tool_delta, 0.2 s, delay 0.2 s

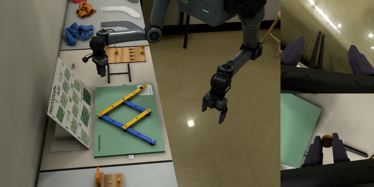R -232 1131 1415, 0 100 1, -66 -1 76, 24. L 349 1092 1042, 0 100 0, 65 0 -76, 94. Base. Camera 1220, 0 67 74, 100 0 0

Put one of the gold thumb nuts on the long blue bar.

R523404500501501451476 L500500500 B500500500
